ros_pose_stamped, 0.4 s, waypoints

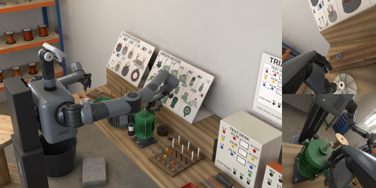R 616 -101 183, 1 1 -100, -80 59 0, 0, tips 17 35 108, 25 55 109, 6 45 63, -14 43 57. L 452 506 119, 0 0 -100, -70 -72 0, 36, tips 17 -20 123, 26 -73 125, 6 -73 125, -13 -40 67. Base. Camera -402 -1595 1292, 46 74 -48, 85 -53 0
right_pose: {position: {x: 0.6160, y: -0.1009, z: 0.1833}, orientation: {x: -0.451, y: 0.893, z: 0.005, w: 0.006}}
right_gripper: {position: 0.0000}
right_thumb: {thumb_x: 0.0168, thumb_y: 0.0349, thumb_z: 0.1077}
right_index: {index_x: 0.0247, index_y: 0.0550, index_z: 0.1089}
right_middle: {middle_x: 0.0056, middle_y: 0.0448, middle_z: 0.0634}
right_ring: {ring_x: -0.0135, ring_y: 0.0426, ring_z: 0.0565}
left_pose: {position: {x: 0.4524, y: 0.5055, z: 0.1194}, orientation: {x: 0.926, y: -0.377, z: -0.001, w: 0.002}}
left_gripper: {position: 0.0365}
left_thumb: {thumb_x: 0.0169, thumb_y: -0.0203, thumb_z: 0.1235}
left_index: {index_x: 0.0259, index_y: -0.0730, index_z: 0.1246}
left_middle: {middle_x: 0.0056, middle_y: -0.0735, middle_z: 0.1246}
left_ring: {ring_x: -0.0131, ring_y: -0.0404, ring_z: 0.0667}
base: {forward: 0.0000, left: 0.0000, turn_left: 0.000}

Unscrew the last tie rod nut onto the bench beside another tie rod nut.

right_pose: {position: {x: 0.6153, y: -0.0996, z: 0.1832}, orientation: {x: -0.532, y: 0.847, z: 0.003, w: -0.001}}
right_thumb: {thumb_x: 0.0192, thumb_y: 0.0455, thumb_z: 0.1025}
right_index: {index_x: 0.0236, index_y: 0.0457, index_z: 0.1032}
right_middle: {middle_x: 0.0056, middle_y: 0.0449, middle_z: 0.0634}
right_ring: {ring_x: -0.0134, ring_y: 0.0426, ring_z: 0.0564}
left_pose: {position: {x: 0.4530, y: 0.5053, z: 0.1192}, orientation: {x: 0.926, y: -0.378, z: -0.001, w: 0.002}}
left_gripper: {position: 0.0364}
left_thumb: {thumb_x: 0.0172, thumb_y: -0.0199, thumb_z: 0.1235}
left_index: {index_x: 0.0260, index_y: -0.0722, index_z: 0.1245}
left_middle: {middle_x: 0.0056, middle_y: -0.0734, middle_z: 0.1245}
left_ring: {ring_x: -0.0132, ring_y: -0.0405, ring_z: 0.0662}
base: {forward: -0.0001, left: 0.0000, turn_left: 0.001}
